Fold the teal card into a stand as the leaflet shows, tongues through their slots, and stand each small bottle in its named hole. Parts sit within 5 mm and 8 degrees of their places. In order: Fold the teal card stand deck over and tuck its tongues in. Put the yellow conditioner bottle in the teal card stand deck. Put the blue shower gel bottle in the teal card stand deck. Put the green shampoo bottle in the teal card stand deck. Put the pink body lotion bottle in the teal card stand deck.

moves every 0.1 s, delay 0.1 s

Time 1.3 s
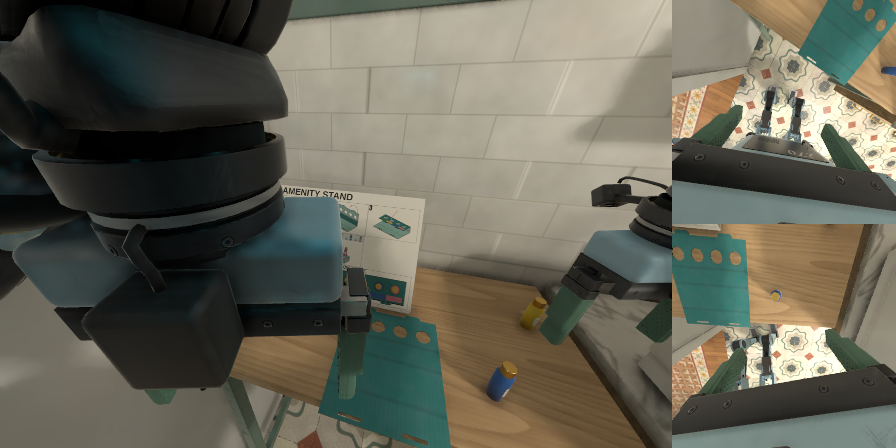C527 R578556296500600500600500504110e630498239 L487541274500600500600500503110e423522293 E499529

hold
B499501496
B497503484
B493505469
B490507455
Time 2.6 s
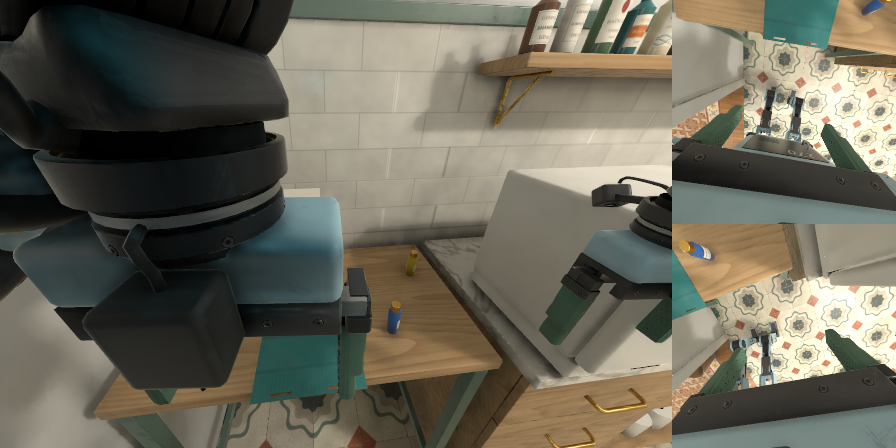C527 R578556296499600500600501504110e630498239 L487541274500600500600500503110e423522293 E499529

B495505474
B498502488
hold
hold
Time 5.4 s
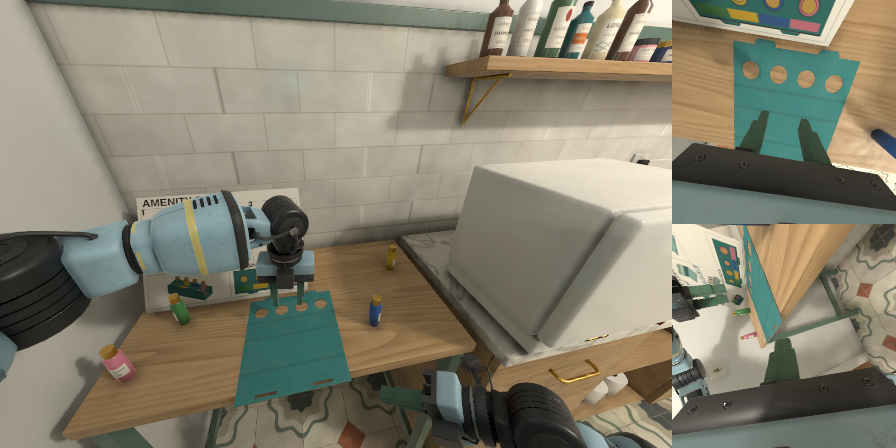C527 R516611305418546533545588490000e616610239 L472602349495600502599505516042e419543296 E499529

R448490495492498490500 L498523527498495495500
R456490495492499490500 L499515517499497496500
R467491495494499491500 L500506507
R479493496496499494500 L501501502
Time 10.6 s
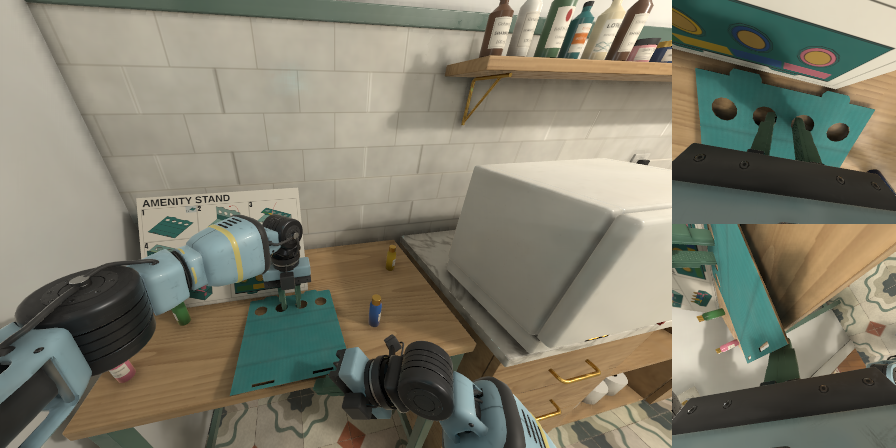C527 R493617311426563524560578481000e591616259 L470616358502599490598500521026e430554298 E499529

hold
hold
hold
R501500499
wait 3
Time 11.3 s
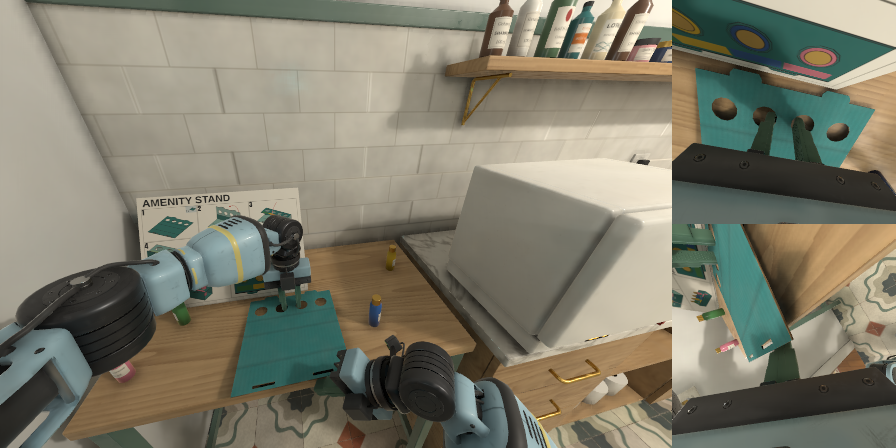C527 R493617311426563524560578481000e592616259 L470616358502599490598500521026e430553298 E499529

R499497500 L500502500500500500510
R500494500 L500504500
R500495500
L500501500
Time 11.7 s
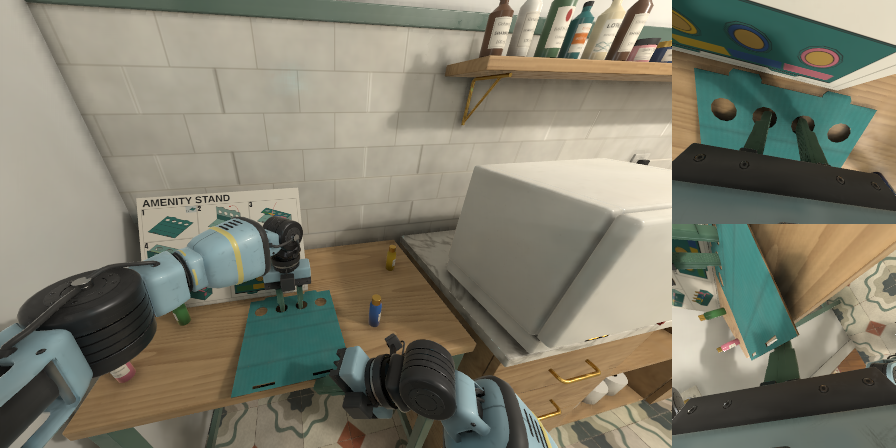C527 R493615310426563524560578481000e591615259 L470618358502599490598500521036e430554298 E499529

hold
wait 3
L500500500500500500480
hold
hold
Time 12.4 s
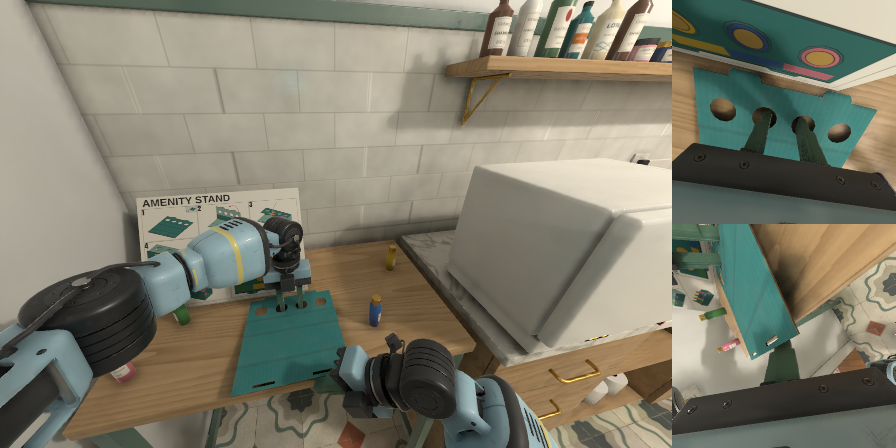C527 R493615310426563524560578481000e591615259 L470618358502599490598500521026e430554298 E499529

hold
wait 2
R501499495 L500496503503500500500
R503499487 L498488508507500501500
R504499483 L497485511511500502500
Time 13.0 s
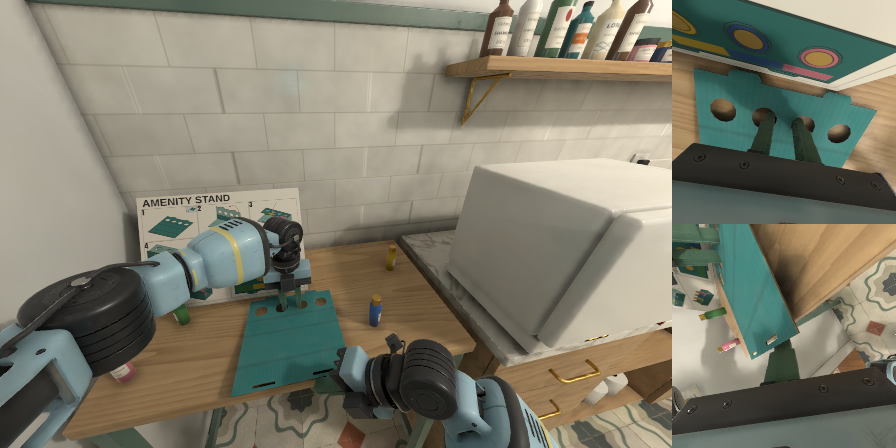C527 R493615309426563524560578481000e592616258 L470616359502600493598499521026e428552298 E499529

R503499485 L498490510513500503500
R502497492 L499496507513500503500
R501494497 L499500503512500502500
R503494511 L499500501508500501500
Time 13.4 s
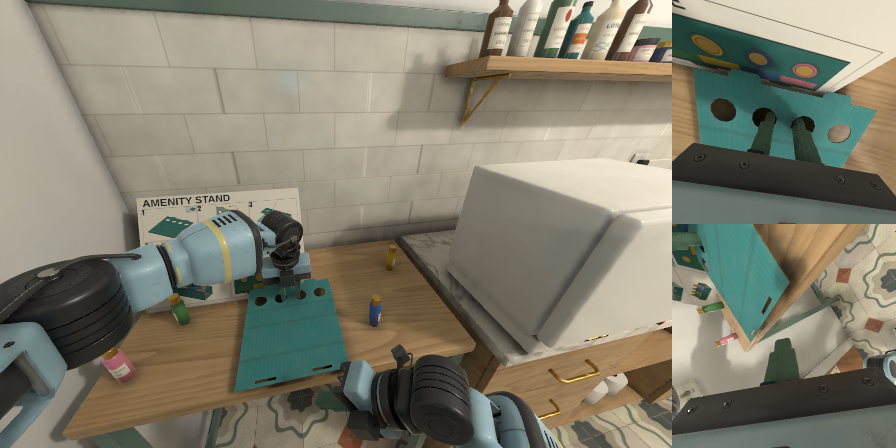C527 R495614304426563524560578481000e594616256 L469613362498599512598500521026e422549297 E499529

R509496532
R515499548 L500500500501500500500
R516500552
R512503539
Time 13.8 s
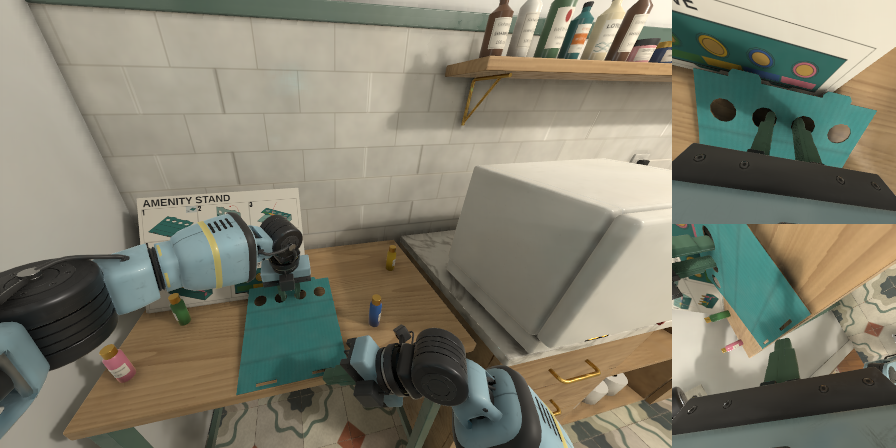C527 R499612319426563524560578481000e594611264 L469613362497598517598499521026e420549296 E499529

R506510518 L500500500
R501515503e503501498
R500513499e503501497
R500509499e501502497 L501494500505500501500
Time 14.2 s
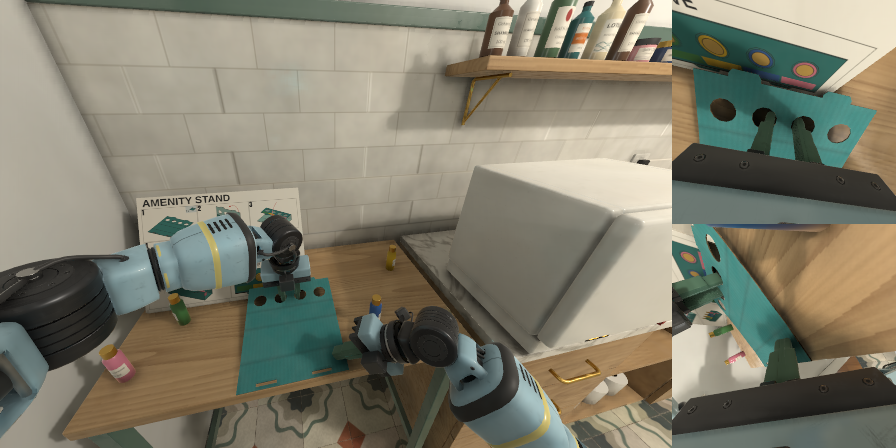C527 R501616326426562524559578481000e595610264 L469613362497598517598500521026e420549296 E499529

Re499502498 L501483498513500503500
L501473493521499504500
L502467489525499505500
L503466485527500505500
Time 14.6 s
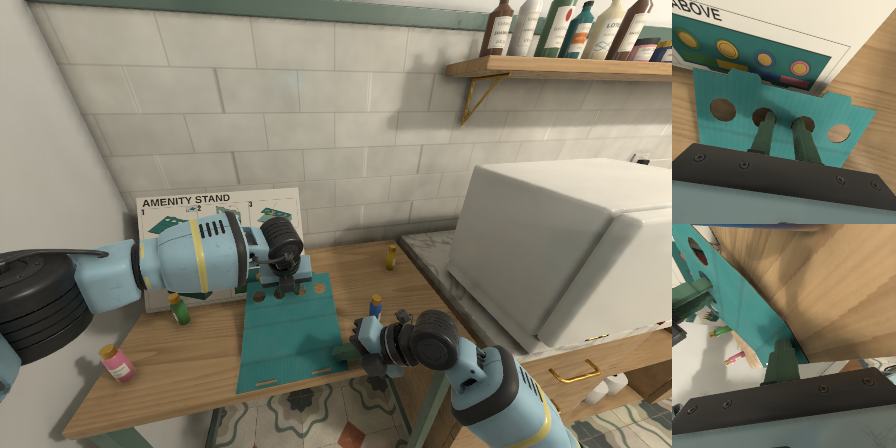C527 R501616327425562524559579482000e595611264 L469604360492591541598500521026e412541294 E499529

L504468482527500505500
L504471480526500505500
L504475478525499505500
L504479479522499504500
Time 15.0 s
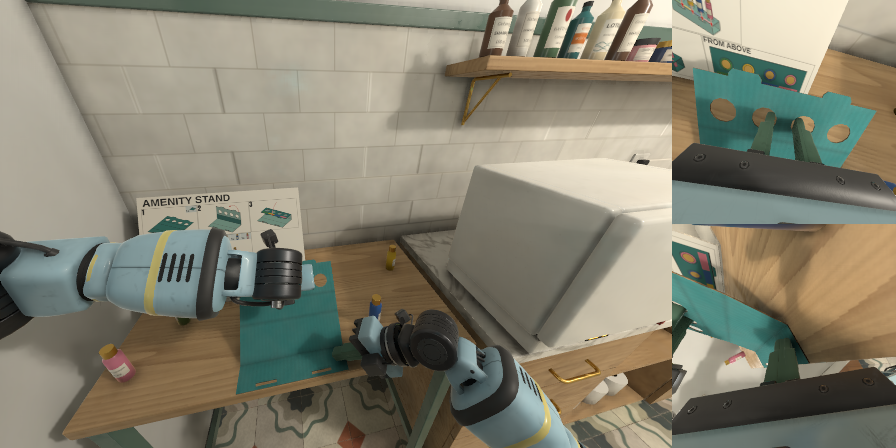C527 R501616327425561525559579482000e595611264 L471591351485566573598500521026e409535292 E499529

L504484483518500503500
L502494495511500502500
L499505511503500500500
R501503499 L495516522497499499500
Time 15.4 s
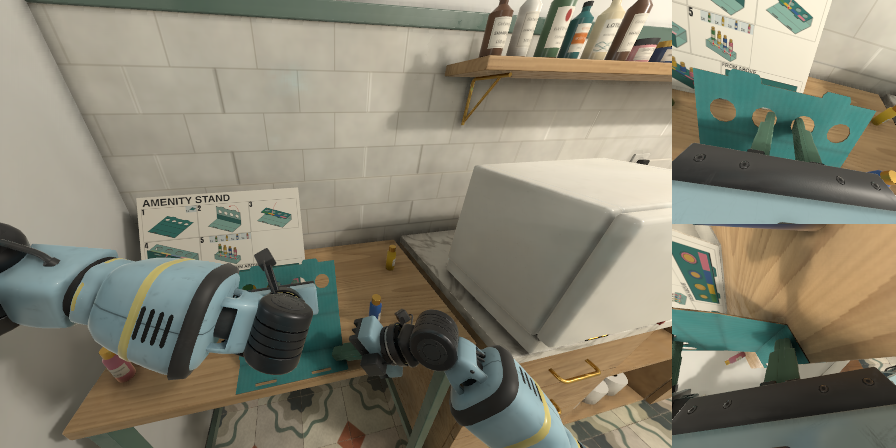C527 R501616327425561525559579482000e595611264 L473587346482548586598500521026e411536293 E499529

R500496499 L494523526496499498500
R500489499 L495528525496499498500
R500484499 L496532521495500499500
R500486499 L497535514495501499500
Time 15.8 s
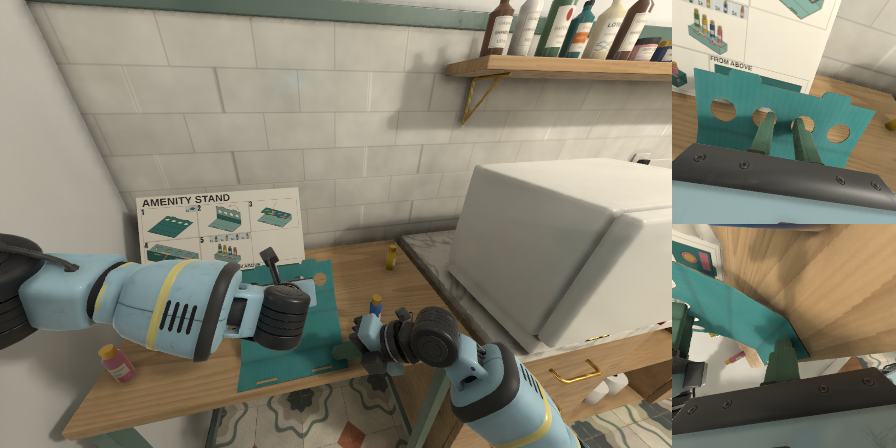C527 R501613326426563524560578481000e595609266 L470597356482554582598500522026e411542294 E499529

R500493498 L498534508496500499500
R501498496 L500529502496500499500
R502500493 L502522495
R503500488 L503513488499500499500
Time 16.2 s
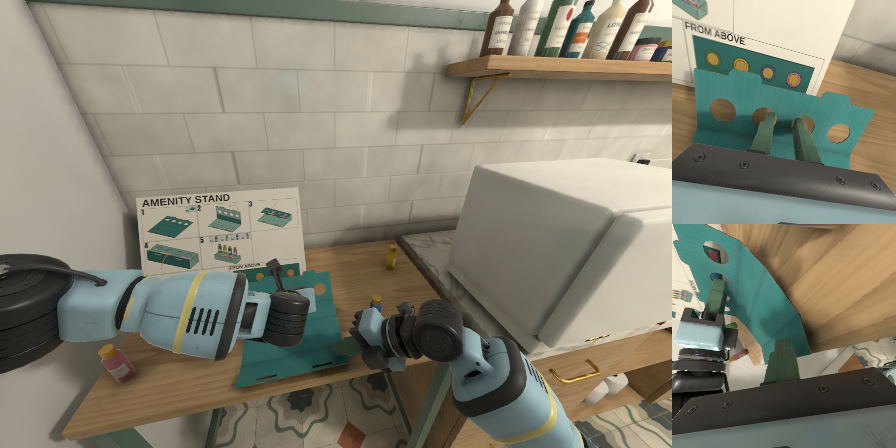C527 R502610325426563524560578481000e595609266 L470610359483559579598500521026e413548294 E499529

R504500482 L503505482
R504500480 L503501481
R503500483 L504500483500500500500
R503500489 L503500488e503496501
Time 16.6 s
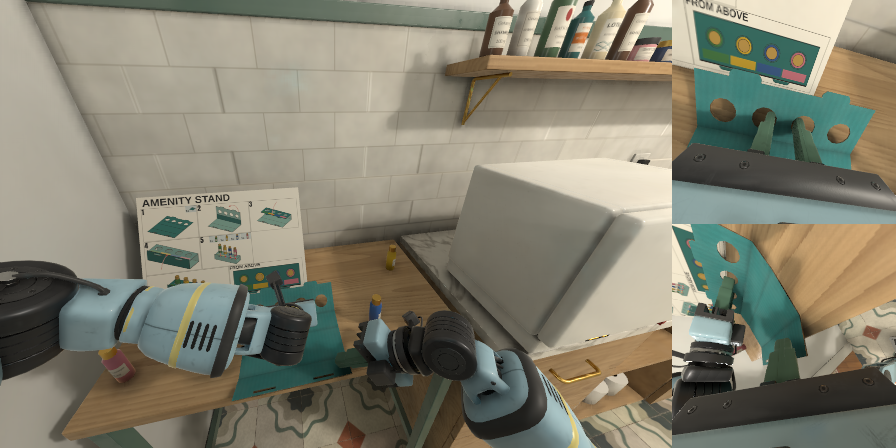C527 R503610317426563524560578481000e599611262 L471612352483560578598500521026e412549294 E499529

R501500495 Le500498500
hold
hold
R500501500 L500501500
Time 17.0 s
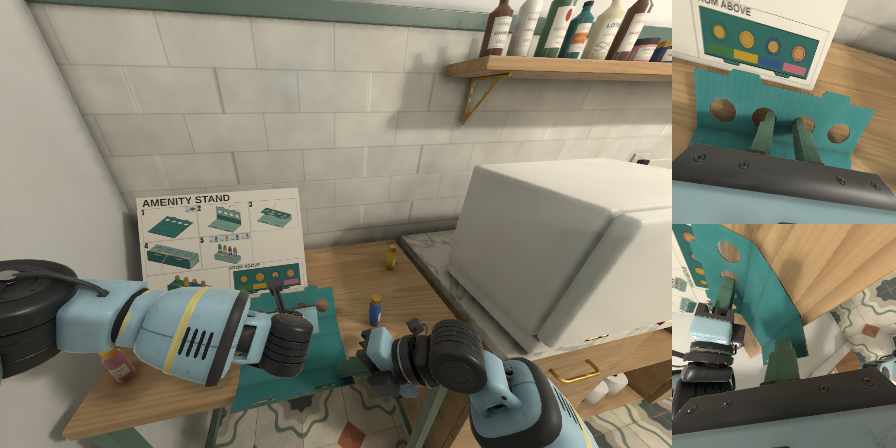C527 R504610315426563524560578481000e599611261 L472612350483560578598500521026e412548294 E499529

L500499500
hold
hold
hold
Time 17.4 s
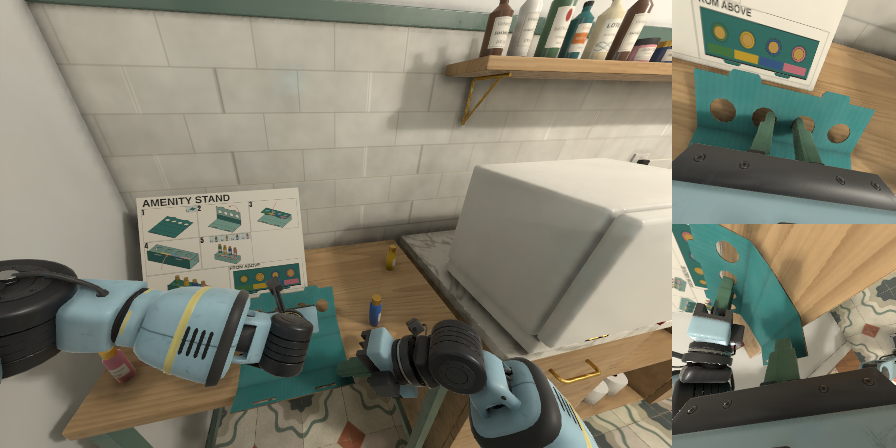C527 R504610315426563524560578481000e599611261 L472612350483560578598500521026e412548294 E499529

L500501500500500500540
L500501500500500500540
L500501500500500500540
L500500500500500500540
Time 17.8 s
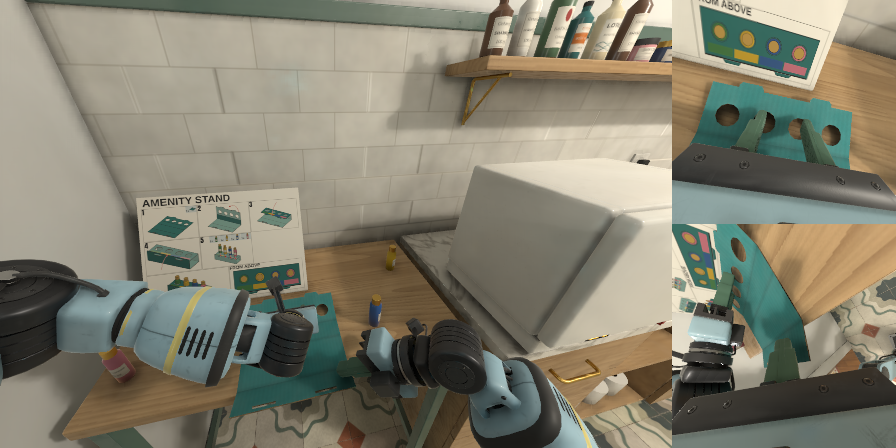C527 R504610315426563524560578481000e599611261 L472612350483560578598500521063e412548294 E499529

L500500500500500500532
hold
hold
hold
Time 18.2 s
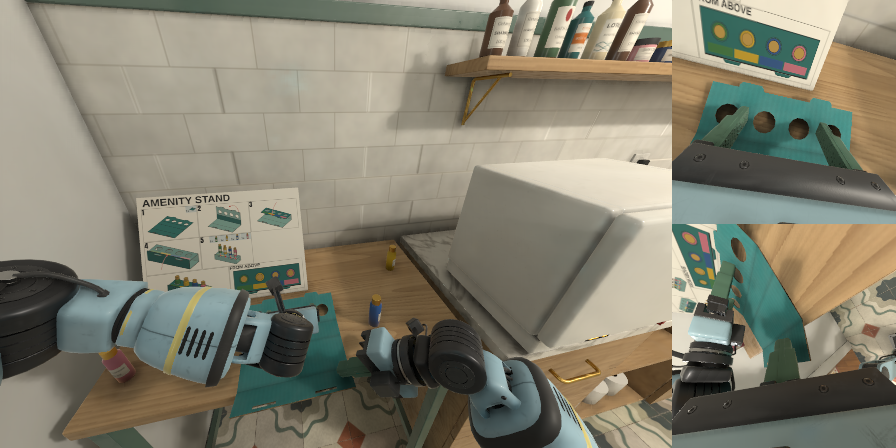C527 R504610315426563524560578481000e599611261 L472612350483560578598500521095e412548294 E499529

hold
L500495501493500498500
L499489501484500497500
L498486505476500496500
L498487509472500494500
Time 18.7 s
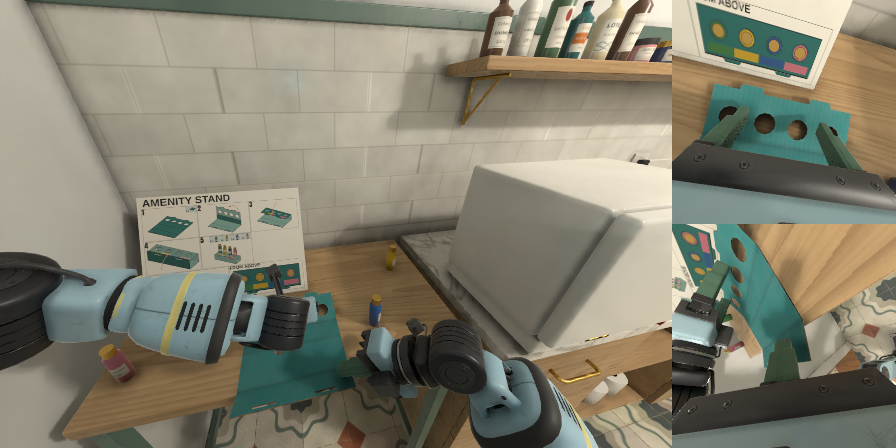C527 R504610315426563524560578481000e599611261 L471608351486576563598501521095e410543294 E499529

R500501505 L497491515472500493500
R500503512 L496498521473500494500
R499503515 L497502523475500495500
R500504516 L497502520479501496500
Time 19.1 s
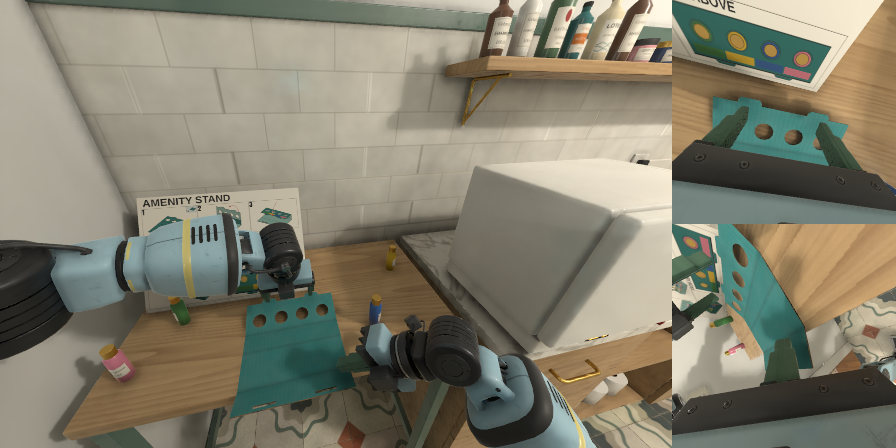C527 R504611319426563524560578481000e598610262 L470606360494596528598500522095e416543295 E499529

R500504515500499500500 L496501517483501496500
R500505514 L496504516485500496500
R499510511 L497511514487500497500
R500514507 L498517510490500498500
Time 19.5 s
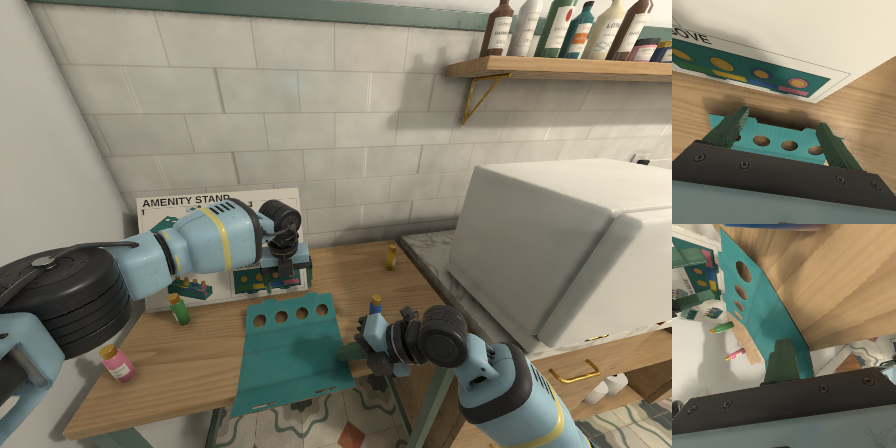C527 R503614326426563523560578481000e596610264 L468608367500600505598499521095e430547298 E499529

R500513503 L498519505495500499500
R500510500 L499517502
R500509500 L499510501
hold
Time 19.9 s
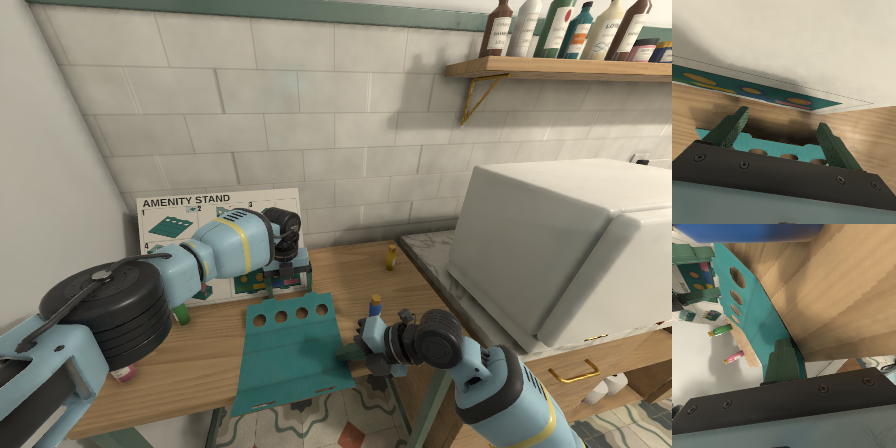C527 R503616327425562524559579482000e596611264 L468615368501600500598499521095e436552299 E499529

hold
hold
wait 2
L500501502
hold
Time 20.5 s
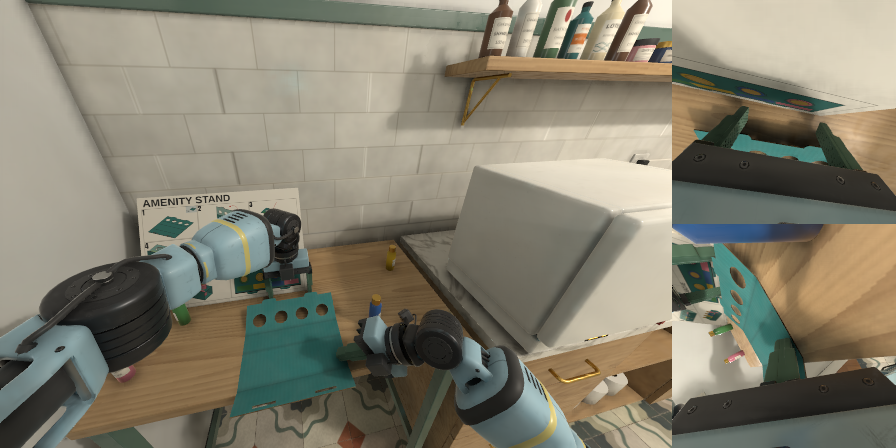C527 R503616327425561524559579482000e596611264 L468615369501600501598499521095e436552299 E499529

hold
hold
R500510500 L500498495500499500500
R500511500 L501494488
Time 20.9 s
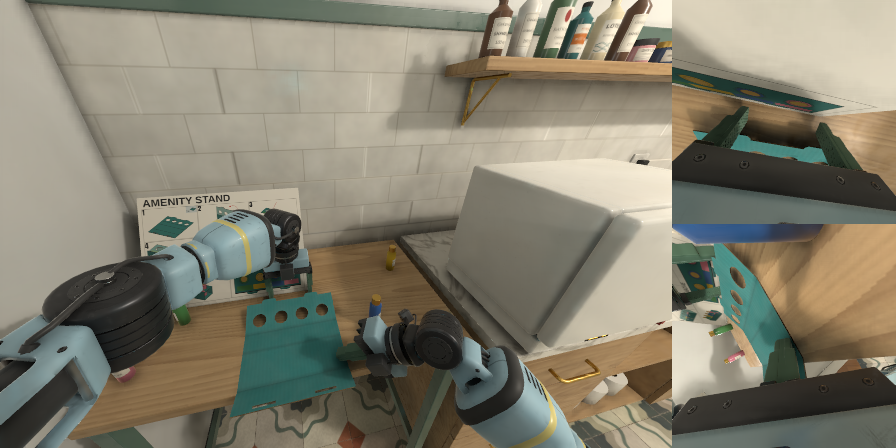C527 R503616327424561524558579482000e596611263 L468615368501600501598499522095e435552299 E499529

L501487486500499500500
L502482487
L504483483
L506489478
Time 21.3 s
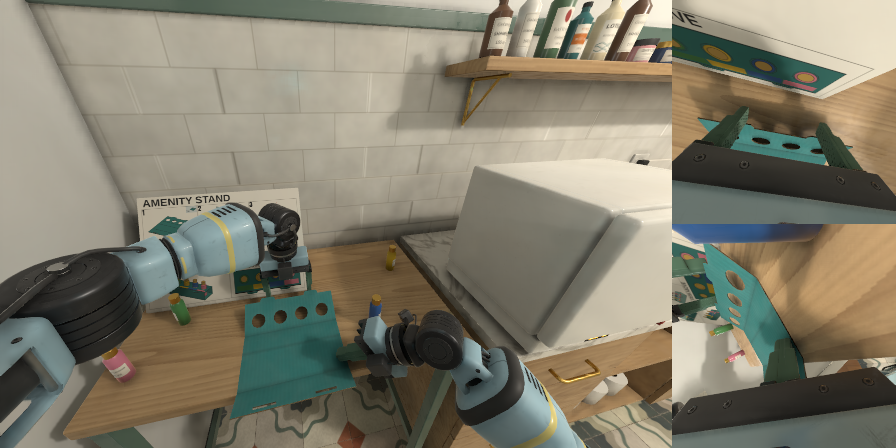C527 R503616327424561523558579483000e596611263 L468607361501600502597499523095e425547298 E499529

L507502474
L507513473
L506520475498501501500
L505522479
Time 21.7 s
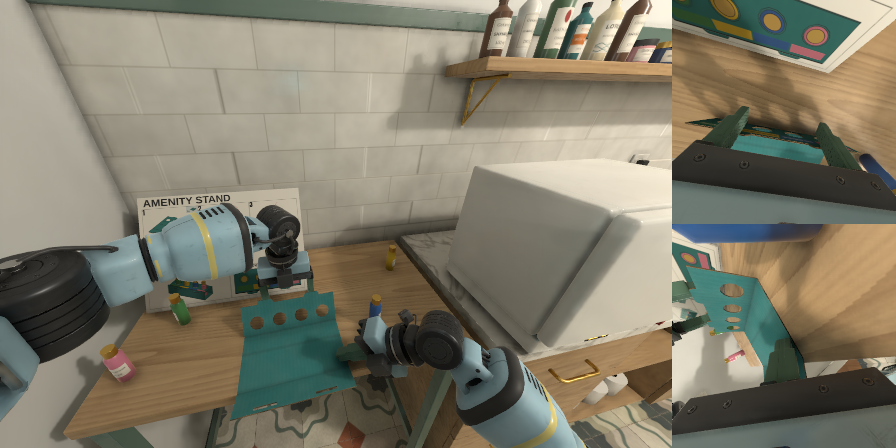C527 R504616327424561524558579483000e597611264 L471607352502600502597498523095e418546296 E499529

L504525483
L502510490
L501500493
L501490495
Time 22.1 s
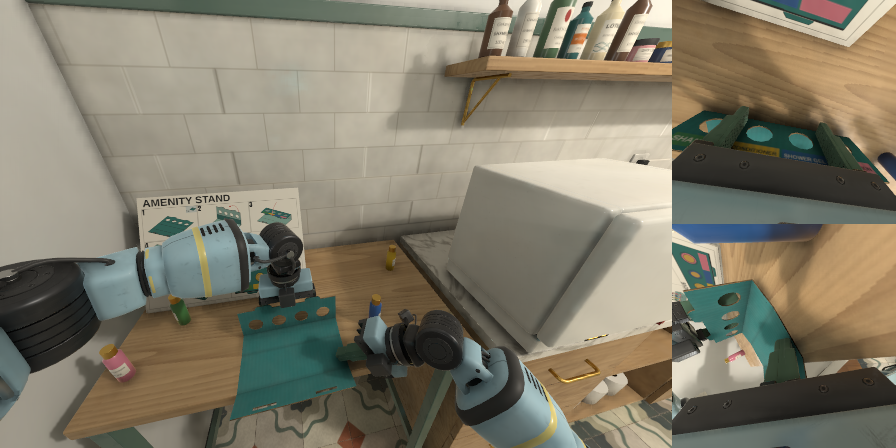C527 R503616327424561524558579483000e596611263 L472613346500600501597499523095e416549296 E499529

L502483494
L503482490e495486498
L504484486
L504488483
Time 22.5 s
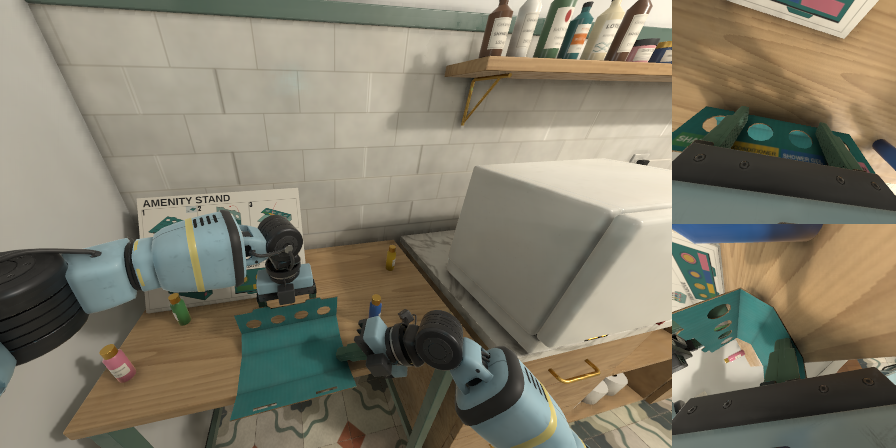C527 R503617327424561523558579482000e596611263 L473606342500600501597500523095e413544295 E499529

L504494481
L504499481
L503508486496501499500
L502515492494501499500
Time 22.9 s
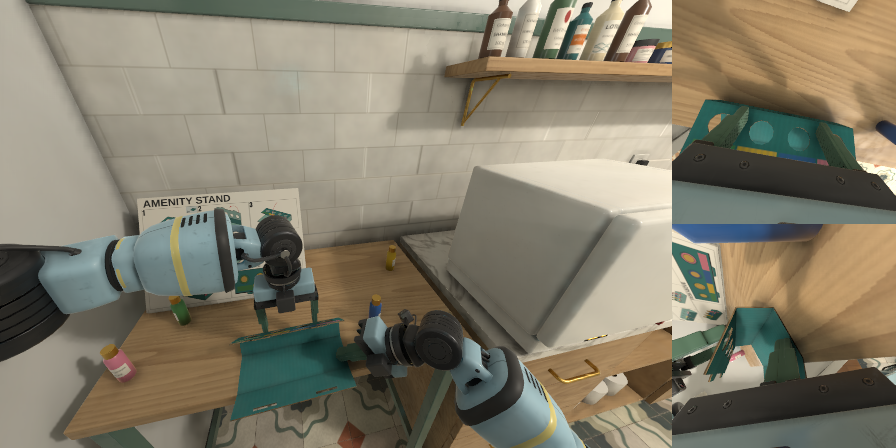C527 R503617327424561524558579483000e596611264 L475605334501600499597499523094e411543294 E499529

L501517494495500500500
L501515495497500500500
L501513497
L500513498
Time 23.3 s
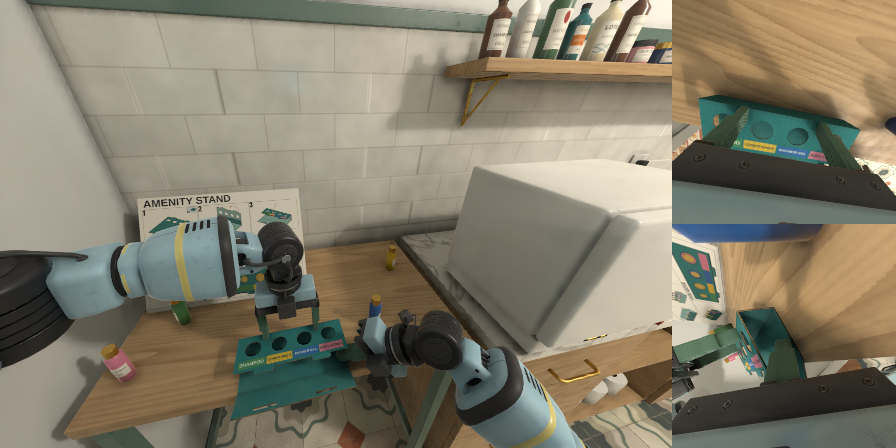C527 R503617327424561524558579483000e596611264 L476607333501600496597500523094e411545295 E499529

hold
hold
L501514496
L501514494497500499500
L501515493496500499500
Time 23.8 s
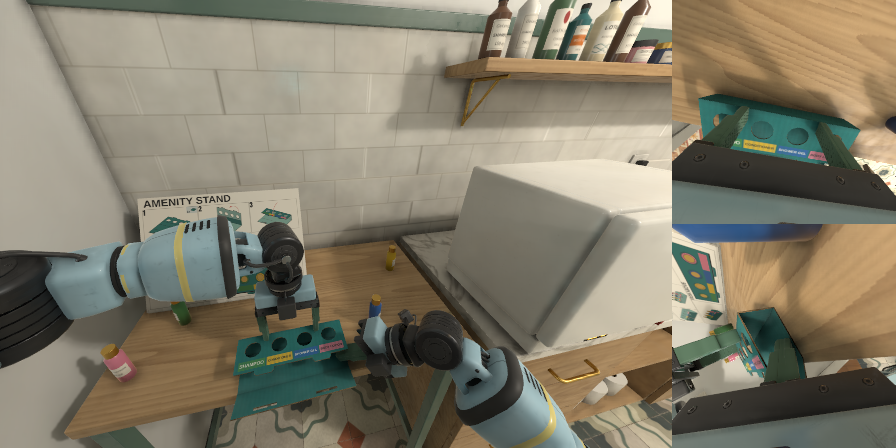C527 R503617327424561524558579483000e596611264 L476607332502600496597499523094e411545294 E499529

L501516494
hold
hold
hold
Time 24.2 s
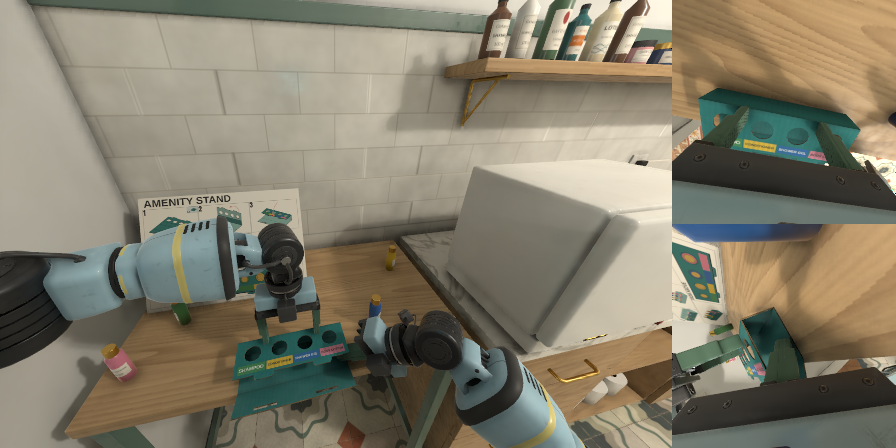C527 R503617327424561524558579483000e596611264 L476607330502600494597500523094e411545295 E499529

hold
hold
R502510500 L499516501500500500500
R509503497
R517495492498500497500
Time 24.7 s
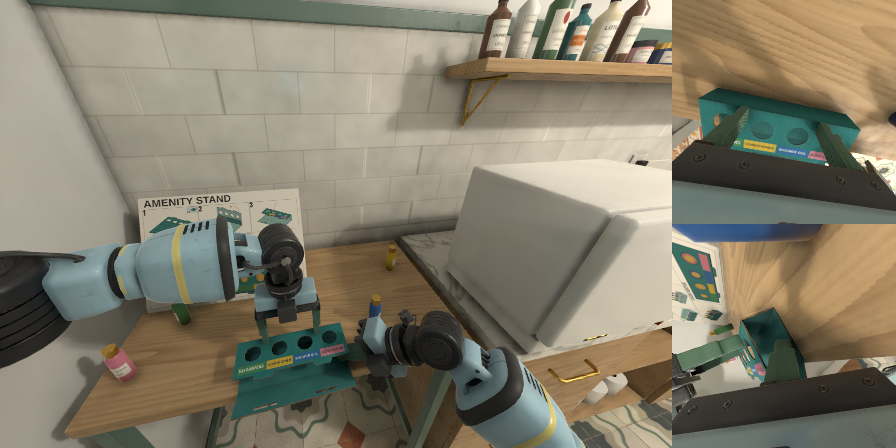C527 R504616327424561524558579482000e597611263 L477607330502600495597499523094e411545294 E499529

R518489483
R510482477
R503485471499499496500
R500490468498499493500
